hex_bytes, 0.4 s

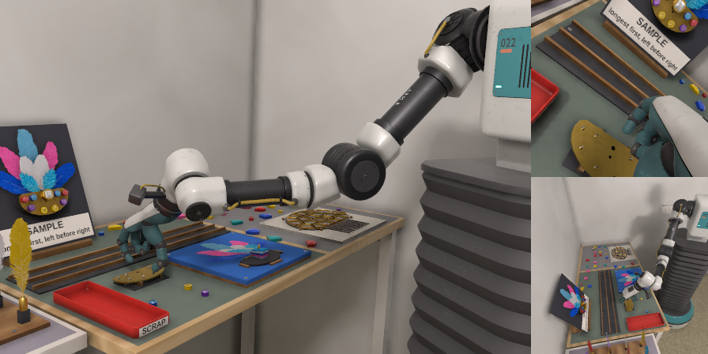R -225 363 986, 0 100 0, -81 0 58, 37, tips 15 11 112, 15 82 113, 7 43 74, -10 40 66, -21 39 59. Base. Camera 391, 1 18 98, 100 -4 0

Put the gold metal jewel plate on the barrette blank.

7F87ED8C88008008009DF800800800800800800800800800800800800800800800800800800
